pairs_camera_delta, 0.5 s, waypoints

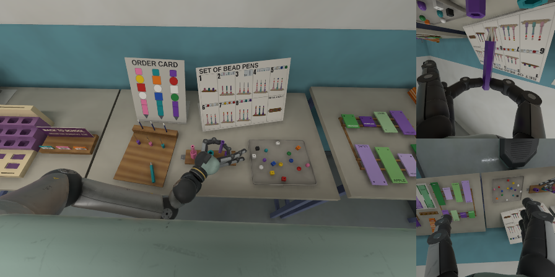R 512 -99 324, 0 52 85, -100 -3 2, 126, tips 0 -75 145, 23 74 147, 0 74 147, -23 74 147. L 59 17 698, 57 -64 51, -81 -52 26, 9, tips 0 16 129, 23 -91 139, 0 -11 130, -23 -83 143. Base. Head 2 59. Camera 763, 0 -52 -85

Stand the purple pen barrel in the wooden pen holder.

R: position x=+0 y=+0 z=+0 rotation rx=+0.1 ry=+0.0 rz=+0.0 | L: position x=+33 y=-6 z=+8 rotation rx=+5.8 ry=+5.1 rz=-5.9 grip=-9 thumb thumb_x=+0 thumb_y=-3 thumb_z=-2 index index_x=+0 index_y=+0 index_z=+0 middle middle_x=+0 middle_y=+5 middle_z=-2 | base forward=+0 left=+0 turn_left=+0.0
